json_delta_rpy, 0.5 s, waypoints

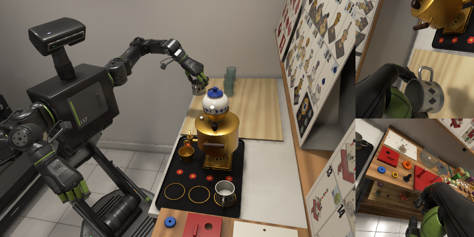R 390 -299 257, 0 0 -100, 100 0 0, 8, tips 17 31 106, 18 64 108, 7 43 74, -10 41 66, -22 39 60. L 320 487 228, 5 34 -94, -99 16 1, 63, tips 15 -8 124, 24 -87 126, 6 -86 125, -10 -43 56, -22 -42 51. Base. Camera 959 -502 827, -52 64 -56, 82 56 -12

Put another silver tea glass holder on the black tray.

{"right": {"position": {"x": 0.9, "y": -0.3, "z": -0.2}, "thumb": {"thumb_x": -0.7, "thumb_y": -0.1, "thumb_z": 0.7}, "index": {"index_x": 0.0, "index_y": -0.1, "index_z": -0.1}, "middle": {"middle_x": 0.0, "middle_y": 0.1, "middle_z": 0.2}, "ring": {"ring_x": 0.0, "ring_y": 0.0, "ring_z": 0.1}, "little": {"little_x": 0.2, "little_y": 0.0, "little_z": 0.0}}, "left": {"position": {"x": 41.1, "y": -170.3, "z": 80.5}, "rotation": {"roll": -0.2, "pitch": 0.0, "yaw": 0.0}, "grip": 0.51, "thumb": {"thumb_x": 0.9, "thumb_y": -17.9, "thumb_z": -1.7}, "index": {"index_x": 0.0, "index_y": 9.0, "index_z": 0.0}, "middle": {"middle_x": 0.0, "middle_y": 9.5, "middle_z": -1.1}, "ring": {"ring_x": -0.1, "ring_y": -0.3, "ring_z": -0.2}, "little": {"little_x": 0.7, "little_y": 0.8, "little_z": 0.5}}}
